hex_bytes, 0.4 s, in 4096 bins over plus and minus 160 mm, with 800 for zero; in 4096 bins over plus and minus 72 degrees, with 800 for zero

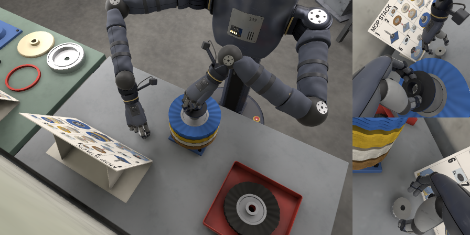R -163 939 514, 0 100 0, 31 0 -95, 58, tips 15 10 125, 24 84 125, 6 83 126, -10 40 66, -21 39 59. L 47 768 514, 0 100 0, 87 0 49, 33, tips 15 -22 124, 23 -70 125, 6 -71 125, -11 -43 56, -22 -41 51. Base. Camera 994, -2 86 51, 100 3 0

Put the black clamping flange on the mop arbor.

7F680599D8008008007CB7FE8448008007C58008007C8800800800800800800800803806974800800800CE47E393087F81476582A80876F843800800800800800800800800800
